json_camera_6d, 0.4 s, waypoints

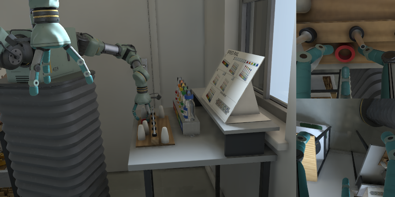R -238 -42 653, 7 96 27, 34 -28 90, 142, tips 0 -82 147, 71 41 147, -71 41 147. L -21 109 1408, 7 96 27, 48 20 -85, 55, tips 0 36 146, 31 -18 147, -31 -18 146. Base. Camera 516, -7 -96 -27
{"right": {"position": [-0.238, -0.042, 0.653], "rotation": [-0.937, -0.029, 0.347, 0.342, -0.275, 0.899], "gripper": 0.142, "thumb": [0.000, -0.082, 0.147], "index": [0.071, 0.041, 0.147], "middle": [-0.071, 0.041, 0.147]}, "left": {"position": [-0.021, 0.109, 1.408], "rotation": [0.876, -0.186, 0.445, 0.478, 0.204, -0.854], "gripper": 0.055, "thumb": [0.000, 0.036, 0.146], "index": [0.031, -0.018, 0.147], "middle": [-0.031, -0.018, 0.146]}, "base": [0.000, 0.000, 0.000]}

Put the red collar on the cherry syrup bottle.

{"right": {"position": [-0.237, -0.042, 0.653], "rotation": [-0.937, -0.028, 0.348, 0.342, -0.275, 0.899], "gripper": 0.142, "thumb": [0.000, -0.082, 0.147], "index": [0.071, 0.041, 0.147], "middle": [-0.071, 0.041, 0.147]}, "left": {"position": [-0.020, 0.123, 1.414], "rotation": [0.875, -0.187, 0.446, 0.479, 0.203, -0.854], "gripper": 0.055, "thumb": [0.000, 0.036, 0.146], "index": [0.031, -0.018, 0.147], "middle": [-0.031, -0.018, 0.146]}, "base": [0.000, 0.000, 0.000]}
